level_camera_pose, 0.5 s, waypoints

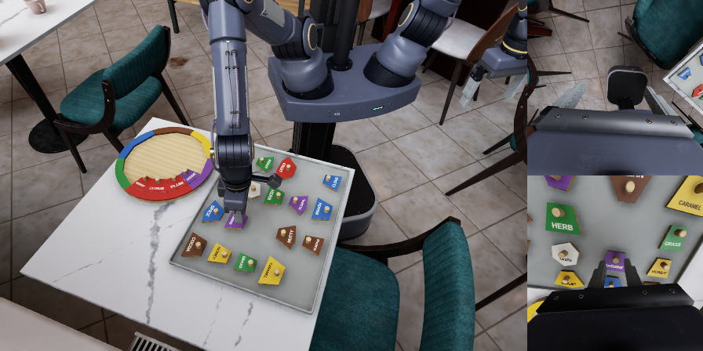R -61 728 484, 0 100 0, -10 0 -99, 32. L 527 507 659, 0 100 0, -98 0 -22, 110. Base. Camera 1532, 0 77 64, 100 0 0
R485682371500600500490500401032 L632627415500600500402500478110 B500500500

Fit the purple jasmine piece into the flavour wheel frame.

R485688371500600500490500401032
